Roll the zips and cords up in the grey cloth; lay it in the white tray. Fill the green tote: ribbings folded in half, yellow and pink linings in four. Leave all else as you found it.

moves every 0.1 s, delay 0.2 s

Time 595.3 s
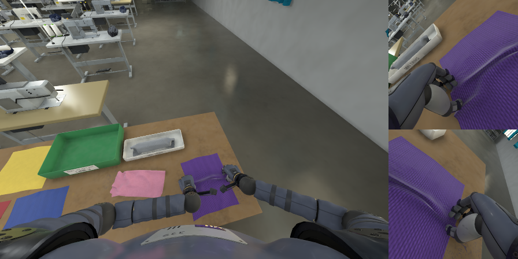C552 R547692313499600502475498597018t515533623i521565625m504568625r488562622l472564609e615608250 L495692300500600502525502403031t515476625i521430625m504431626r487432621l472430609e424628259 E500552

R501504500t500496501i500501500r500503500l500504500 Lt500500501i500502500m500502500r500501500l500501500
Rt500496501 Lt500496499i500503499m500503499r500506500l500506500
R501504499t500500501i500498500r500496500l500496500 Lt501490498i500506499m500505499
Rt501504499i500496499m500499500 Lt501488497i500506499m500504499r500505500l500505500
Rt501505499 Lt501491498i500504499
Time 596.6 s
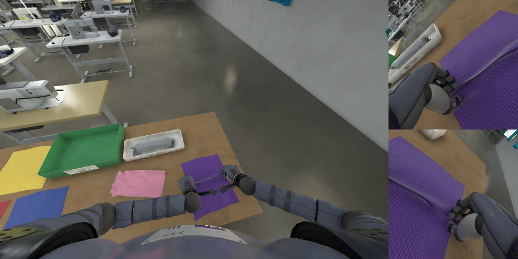C552 R547692313499600502475498597006t516541621i521559623m504564624r488561622l473563609e615608250 L495692300500600502525502403019t515469623i521435625m504435625r487434621l473432609e424628259 E500552

Rt500502499m500499500r500499500l500499500 Lt500503501m500500501
Ri500498500m500499500r500499500l500498500 Lm501500500
Rt500499500i500500501r500499500
Rt499497502i500501501m500500501
Rt499495502i500502501r500499500
Lm499500500
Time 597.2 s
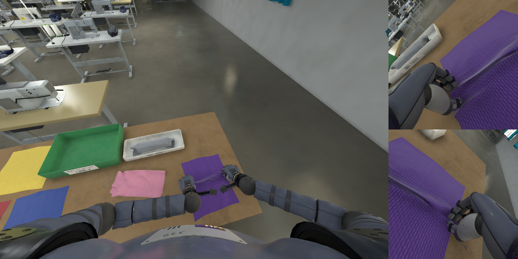C552 R547692313499600502475498597005t516540621i521558624m504563624r488559622l473561609e615608250 L495692300500600502525502403023t515472624i521433626m505434626r487434621l473432609e424628259 E500552

Rr500498500l500499500 Li501500500
Rt500497501
hold
R500500500t500497501 L500501501t500503500i500499499m500499499r500499500l500499500
R500497500t500496501i500503500r500503500l500502500 L500498500
R500494501t500492501i500506500m500504500r500508500l500507500 L500495500t500507501i499496500m500496500r500496500l500496500
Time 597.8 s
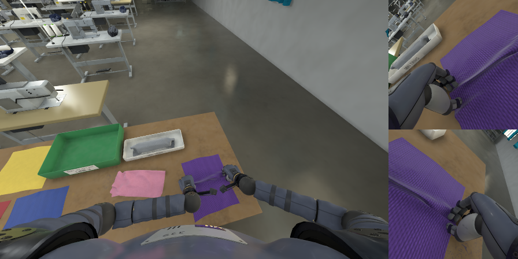C552 R547692313499600502475498597010t515537623i521559625m504563625r488557622l473559609e615608250 L495692300500600502525502403023t515472624i522433626m504434625r487434621l473432609e424628259 E500552

R500493501t500490501i500508501m500505500r500508500l500510500 L500493500t500504500i499497500
R500493500m500504500r500509500l500507500 L500493500t500505500i500495501m500494501r500494500l500494500
R500493500t500492500i500507500m500506500r500509500l500509500 L500494499i500496500
R500494501t500495500i500504500m500504500r500506500l500505500 L501495499t500503500i500496500m500495500r500495500l500495500
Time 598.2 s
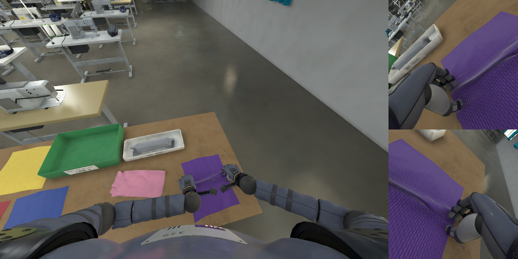C552 R547690313499600502475498597025t515527624i521567626m504567625r488565622l473568610e616607250 L495689300500600502525502403033t515478625i521430625m504430625r487429622l473427609e423627258 E500552

R500496501t500493500i500507500m500507500r500508500l500508500 Lt500504500i500496500m500495500r500496500l500496500
Rr500505500
Lm500498500l500498500
hold
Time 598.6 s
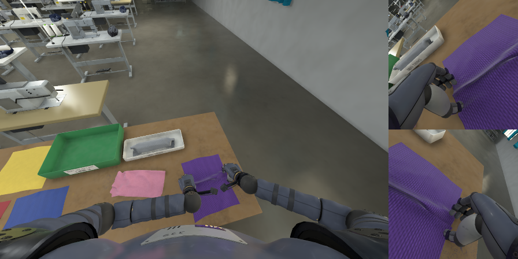C552 R547688313499600502475498597037t515521624i521573626m504573625r488573622l473575610e617606250 L496688299500600502525502403042t515481625i521425626m504425626r487424622l473422609e423627258 E500552

hold
Rt500496500i500504500m500503500r500504500l500504500 Lt500503500i500496500m500497500r500496500l500497500
hold
Ri500503500m500503500r500503500 Ll500497500
hold
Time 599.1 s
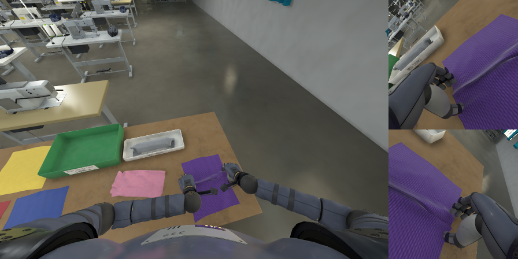C552 R547688313499600502475498597046t515516625i521578626m504577625r488578622l473580610e617606250 L496688299500600502525502403048t515485625i521421626m504421626r487421622l473419609e423627258 E500552

Rt500496500i500504500m500504500r500504500l499504500 Lt500504500i500496500m500496500r500496500l500496500
L500500499
R501500500i500503500r500503500
hold
Rt500496500i500503500m500504500r500503500l500503500 Lt501504500i500497500m500497500r500497500l500497500
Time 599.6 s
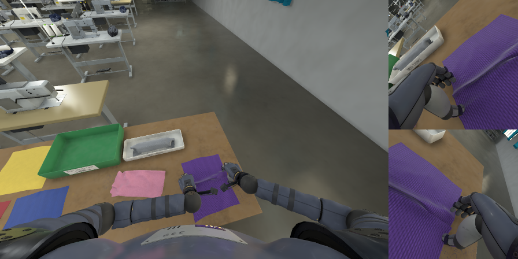C552 R547688313499600502475498597054t515512625i521582626m504581625r487582622l472585610e617606250 L496688299500600502525502403056t514488625i521417626m504417626r487417622l473415609e423627258 E500552

hold
Ri500503500r500503500
L501500499t500501500
Rt500496500i500504500m500504500r500504500l500503499 Lt500504500i500496500m500496500r500496500l500497499
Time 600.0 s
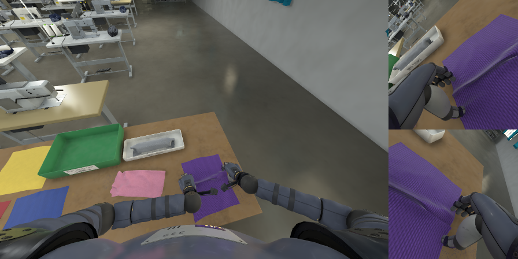C552 R548688313499600502475498597061t515509625i521584626m504585625r487585622l472588610e617606250 L496688299500600502525502403062t515492625i521415626m504415626r487414622l473411609e423627258 E500552

R500500501
hold
hold
Rt500496500i500504500m500504500r500504500l500503499 Lt500504500i500496500m500496500r501496500l500497499
